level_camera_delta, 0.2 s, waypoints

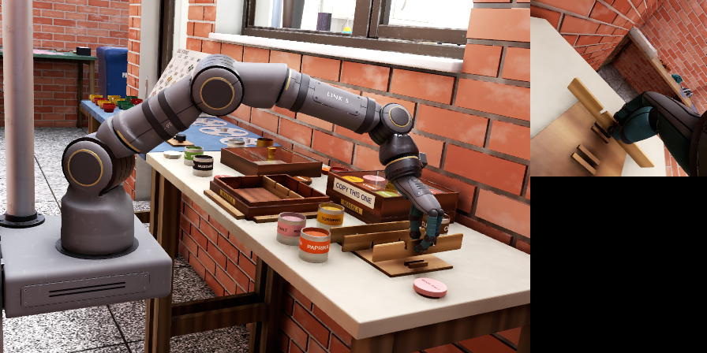R 296 328 912, 1 100 0, 45 0 -89, 1, tips 13 32 104, 17 45 105, 3 45 105. Base. Camera 1175, 2 25 97, 100 -9 0

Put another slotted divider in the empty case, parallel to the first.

R500477500500500500499t501510496i500493497m500497498 B500500500
